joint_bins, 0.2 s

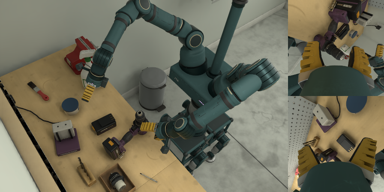R joints 18 42 42 79 -64 58 88, 705 -168 239, 44 -2 -90, -69 -65 -33, 87. L joints 13 27 10 108 35 32 5, 586 130 183, 33 -63 -70, 52 -49 70, 65. Torso joints 222. Camera 998 564 1234, -39 -46 -80, -79 61 3

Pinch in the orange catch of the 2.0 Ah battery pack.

112 154 116 100 108 128 93 254 116 156 122 98 102 141 120 187 128
